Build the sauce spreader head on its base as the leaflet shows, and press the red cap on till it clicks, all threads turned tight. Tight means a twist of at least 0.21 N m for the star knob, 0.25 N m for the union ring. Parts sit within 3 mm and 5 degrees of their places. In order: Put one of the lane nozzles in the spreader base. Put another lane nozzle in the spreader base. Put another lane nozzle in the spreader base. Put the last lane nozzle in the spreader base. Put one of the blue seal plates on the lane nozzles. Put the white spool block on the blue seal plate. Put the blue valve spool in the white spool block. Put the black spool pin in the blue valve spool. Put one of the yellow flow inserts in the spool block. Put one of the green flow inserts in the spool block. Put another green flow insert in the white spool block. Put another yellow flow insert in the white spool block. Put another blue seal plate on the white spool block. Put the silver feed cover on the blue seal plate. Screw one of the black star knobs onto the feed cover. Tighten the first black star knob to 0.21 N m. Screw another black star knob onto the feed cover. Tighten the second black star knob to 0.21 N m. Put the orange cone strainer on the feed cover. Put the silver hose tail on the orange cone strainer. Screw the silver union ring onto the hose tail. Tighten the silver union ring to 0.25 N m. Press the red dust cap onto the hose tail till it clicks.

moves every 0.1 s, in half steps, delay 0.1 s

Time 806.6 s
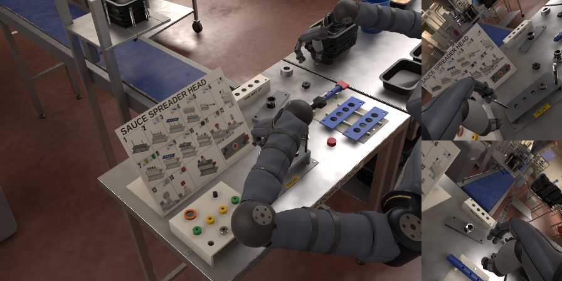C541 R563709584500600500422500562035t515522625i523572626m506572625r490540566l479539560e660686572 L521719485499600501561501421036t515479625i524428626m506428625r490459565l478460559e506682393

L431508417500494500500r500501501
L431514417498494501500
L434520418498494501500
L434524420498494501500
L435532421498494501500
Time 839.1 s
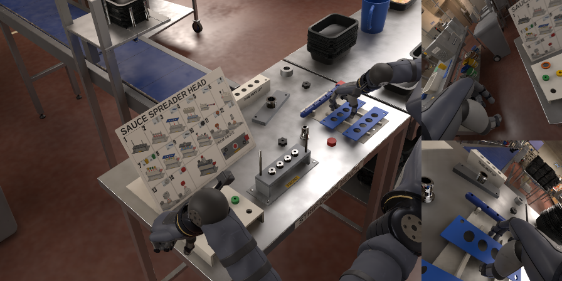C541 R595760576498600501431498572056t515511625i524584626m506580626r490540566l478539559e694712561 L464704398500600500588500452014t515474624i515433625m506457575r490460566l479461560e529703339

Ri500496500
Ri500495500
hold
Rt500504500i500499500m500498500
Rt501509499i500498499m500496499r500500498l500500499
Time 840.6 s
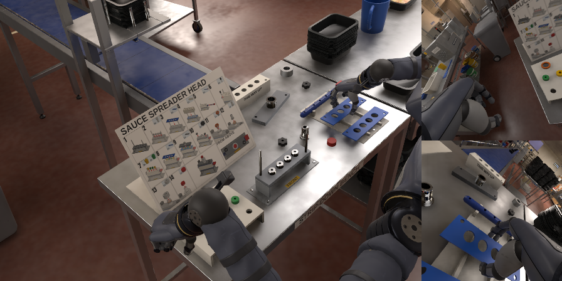C541 R595756576498600501431498572052t515512624i524579625m506579625r490541558l479540553e694712561 L464704398500600500588500452014t515474624i515433625m506457575r490460566l479461560e529703339

Rr499501498l500501499
R497498499
R483488500
R462474501
R441462490
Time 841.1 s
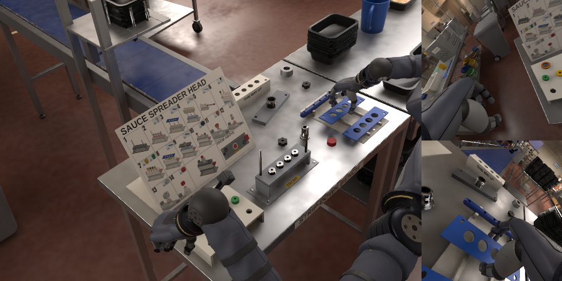C541 R594755576498600501431498572052t515512624i523579625m506579625r490542556l478542551e693712562 L464704398500600500588500452014t515474624i515433625m506457575r490460566l479461560e529703339

R426456474
R422454456e406454541
R423454447
R428454443
R431458438
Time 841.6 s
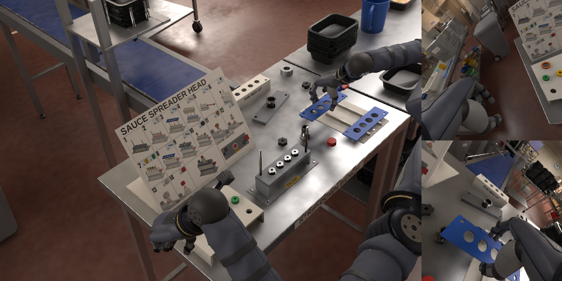C541 R573743566498600501431498572052t515512624i523579625m506579625r490542556l478542551e671702573 L464704398500600500588500452014t515474624i515433625m506457575r490460566l479461560e529703339

R432460436
R433462433e400448500
R434462430e401446491
R437462427
R439464426
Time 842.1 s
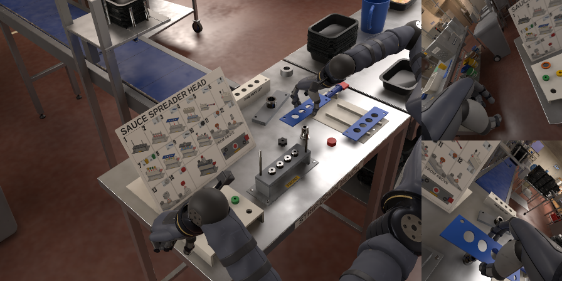C541 R555732548499600501431498573052t515512624i523579625m506579625r490542556l478542551e644688575 L464704398500600500588500452014t515474624i515433625m506457575r490460566l479461560e529703339

R440466424
R441466421e410458463
R445468420e414458457
R448470417e416464452
R454474415e421468446
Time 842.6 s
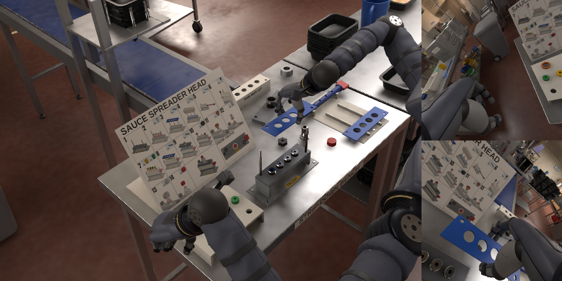C541 R539723527499600501431498573052t515512624i523579625m506579625r490542556l478542551e618677566 L464704398500600500588500452014t515474624i515433625m506457575r490460566l479461560e529703339

R463480411e428472443
R474486412e435476445
R494498430e456486461
R511508454e479492478
R513508478
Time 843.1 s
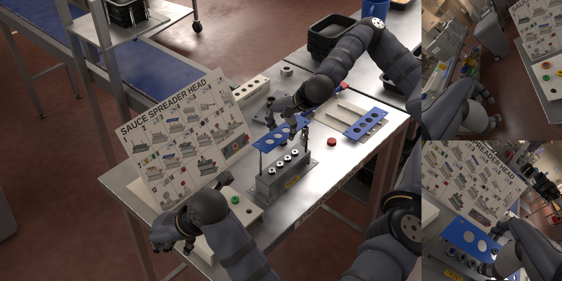C541 R533720506499600502431498573052t515512624i523579625m506579625r490542556l478542551e600671552 L464704397500600500588500452014t515474624i515433625m506457575r490460566l479461560e529703339

R508504493
hold
R499500498
hold
hold
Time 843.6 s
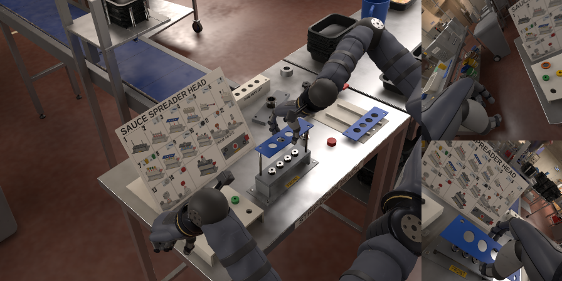C541 R534721504498600501431498573052t515512624i523579625m506579625r490542556l478542551e599670551 L464704398500600500588500452014t515474624i515433625m506457575r490460566l479461560e529703339

R499502504501498497500
R498504505502498495500
R497504503
hold
R500504500
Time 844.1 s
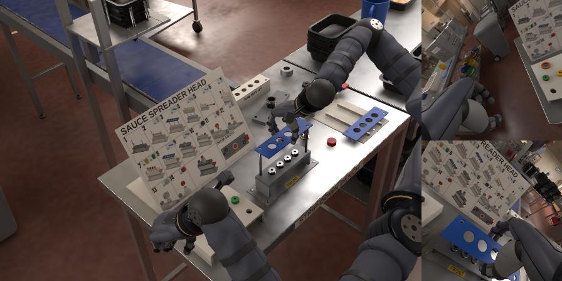C541 R533722504501600502431499572052t515512624i523579625m506579625r490542556l478542551e599670551 L464704398500600500588500452014t515474624i515433625m506457575r490460566l479461560e529703339

R502506499
R501504502
R499502503
R498500501t499511499i500495500r500501500
R501500496
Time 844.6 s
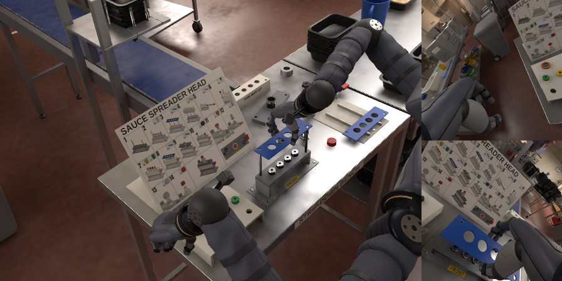C541 R533723505501600502430499572052t515512624i523579625m506579625r490542556l478542551e599671551 L464704398500600500588500452014t515474624i515433625m506457575r490460566l479461560e529703339

R503500497
R504500499
R503500503
hold
R501502502
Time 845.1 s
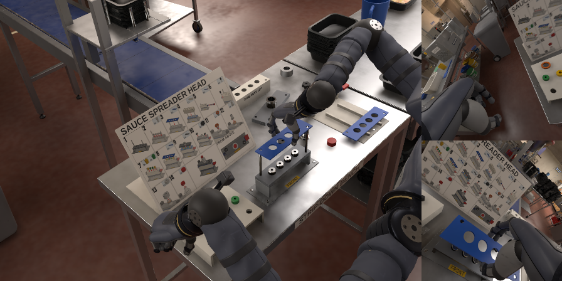C541 R534723504500600502430499572052t514512624i524579625m507579625r490543556l478542551e599671551 L464704398500600500588500452014t515474624i515433625m506457575r490460566l479461560e529703339

R500502500t501511499
hold
R500500500
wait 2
R500498500
R500496500500502500500
Rt502511499m499494498
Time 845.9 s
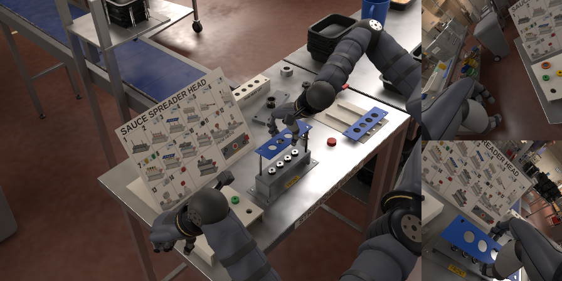C541 R534724504501600502430499572052t514512624i524579626m507579625r490543556l478542551e598671551 L464704398500600500588500452014t515474624i515433625m506457575r490460566l479461560e529703339

R498498501
R498500501
R500502500
R502502499
hold
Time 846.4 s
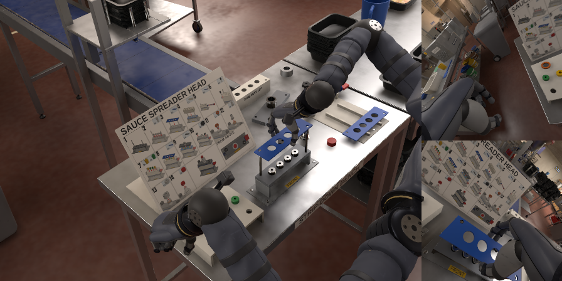C541 R533723504501600502431499572052t515512624i524579626m506578625r490543556l478542551e598671551 L464704398500600500588500452014t515474624i515433625m506457575r490460566l479461560e529703339

R502500499
hold
R503500501
R501500502
hold
